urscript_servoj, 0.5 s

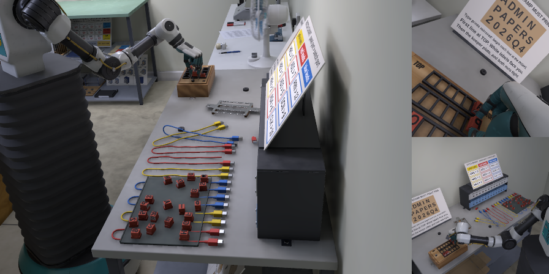R joints 36 -5 71 -35 -84 51, 595 -271 935, -1 -1 -100, 61 -80 0, 7, tips 16 31 124, 16 61 126, 6 45 63, -10 43 56, -22 42 51. Torso joints 403. Base. Camera -595 -1586 1570, 60 64 -48, 70 -71 -7
servoj([0.6264, -0.0917, 1.2446, -0.6022, -1.4671, 0.8957])
rq_move(237)
set_thumb([0.016, 0.031, 0.124])
set_index([0.016, 0.061, 0.126])
set_middle([0.006, 0.045, 0.063])
set_ring([-0.010, 0.043, 0.056])
set_little([-0.022, 0.042, 0.051])
set_torso([0.403])
set_base([0.000, 0.000, 0.0000])

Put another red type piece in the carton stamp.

servoj([0.6103, -0.0934, 1.2659, -0.5988, -1.4475, 0.8638])
rq_move(255)
set_thumb([0.015, 0.039, 0.122])
set_index([0.017, 0.052, 0.123])
set_ring([-0.011, 0.043, 0.055])
set_little([-0.021, 0.042, 0.051])
set_base([0.000, 0.000, 0.0002])
